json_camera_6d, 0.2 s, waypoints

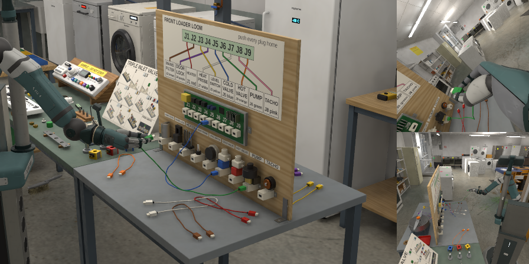R -173 22 1982, 90 -1 44, 41 41 -82, 5, tips 17 32 124, 16 60 125, 7 44 63. Base. Camera 995, -1 -94 -33
{"arm": {"position": [-0.173, 0.022, 1.982], "rotation": [0.173, -0.910, -0.376, 0.405, 0.414, -0.815], "gripper": 0.005, "thumb": [0.017, 0.032, 0.124], "index": [0.016, 0.060, 0.125], "middle": [0.007, 0.044, 0.063]}, "base": [0.000, 0.000, 0.000]}

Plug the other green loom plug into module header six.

{"arm": {"position": [-0.172, 0.022, 1.982], "rotation": [0.173, -0.910, -0.376, 0.407, 0.414, -0.814], "gripper": 0.000, "thumb": [0.018, 0.049, 0.119], "index": [0.019, 0.043, 0.119], "middle": [0.007, 0.045, 0.063]}, "base": [-0.005, 0.000, -0.003]}
